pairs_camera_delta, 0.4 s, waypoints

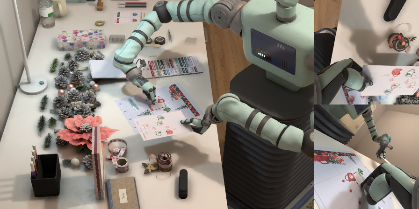R -15 -7 2021, 27 86 44, 57 22 -79, 0, tips 18 37 68, 15 38 104, 5 37 63. L 91 66 1806, -90 -11 43, -24 -69 -68, 0, tips 11 -35 103, 18 -40 105, 3 -44 105. Camera 1300, 0 -77 -64

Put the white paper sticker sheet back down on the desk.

R: position x=+0 y=+0 z=+2 thumb thumb_x=+0 thumb_y=+0 thumb_z=+0 index index_x=+0 index_y=+1 index_z=+0 middle middle_x=+0 middle_y=+0 middle_z=+0 | L: position x=-12 y=+16 z=+8 rotation rx=+4.9 ry=+3.0 rz=-7.1 thumb thumb_x=+10 thumb_y=-35 thumb_z=-23 index index_x=-4 index_y=+26 index_z=-18 middle middle_x=+2 middle_y=+15 middle_z=-10
